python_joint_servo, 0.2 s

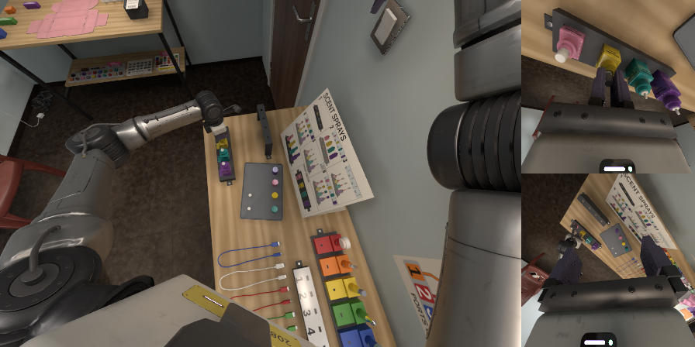R joints 106 -6 -62 41 75 -107 47, 640 44 591, 22 10 -97, 0 -99 -10, 94. L joints 51 51 -65 89 67 -83 -7, 532 353 111, 0 0 -100, -66 -75 0, 13. Torso joints 388. Base. Head 24 69. Camera 211 23 751, 33 15 -93, 40 -91 0
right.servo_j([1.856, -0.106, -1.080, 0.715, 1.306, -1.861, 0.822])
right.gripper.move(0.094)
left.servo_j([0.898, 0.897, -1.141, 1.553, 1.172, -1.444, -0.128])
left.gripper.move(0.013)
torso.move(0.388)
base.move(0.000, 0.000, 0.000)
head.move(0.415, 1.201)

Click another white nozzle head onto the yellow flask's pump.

right.servo_j([1.855, -0.105, -1.080, 0.718, 1.306, -1.862, 0.823])
left.servo_j([0.887, 0.889, -1.145, 1.538, 1.164, -1.428, -0.133])
left.gripper.move(0.000)
